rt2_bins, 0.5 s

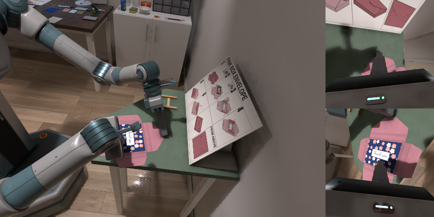R 640 19 22, -8 55 -83, 49 -70 -51, 0. L 789 114 25, 45 -30 -84, 28 -85 45, 0. Base. Camera 839 -350 611, -11 71 -70, 95 27 12

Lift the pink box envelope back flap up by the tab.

0 128 128 128 128 128 128 255 130 129 129 128 128 128 255 128 128 128
